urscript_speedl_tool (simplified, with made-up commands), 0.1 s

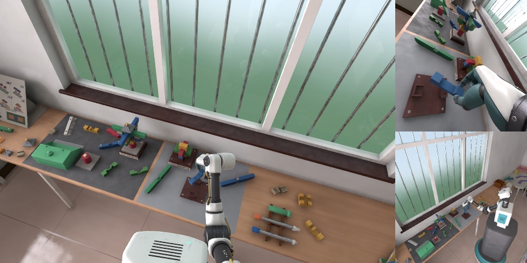R 66 1106 653, -2 100 0, -73 -2 68, 10, tips 16 29 124, 15 62 125, 6 45 62, -10 43 56, -22 42 51. Base. Camera 1228, 3 77 64, 100 -4 0

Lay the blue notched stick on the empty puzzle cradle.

speedl(in_tool([0.038, 0.014, 0.011, 0.00, 0.00, -0.68]), a=5)
rq_move(255)
set_thumb([0.000, 0.000, 0.000])
set_index([0.000, 0.000, 0.000])
set_middle([0.000, 0.000, 0.000])
set_ring([0.000, 0.000, 0.000])
set_little([0.000, 0.000, 0.000])
set_base([0.000, 0.000, 0.00])
